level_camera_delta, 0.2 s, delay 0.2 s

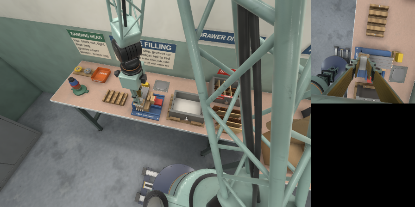R -103 627 421, 1 100 0, 24 0 97, 24. Camera 761, 0 85 53, 100 0 0

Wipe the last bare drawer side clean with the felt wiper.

R508506532502499497487
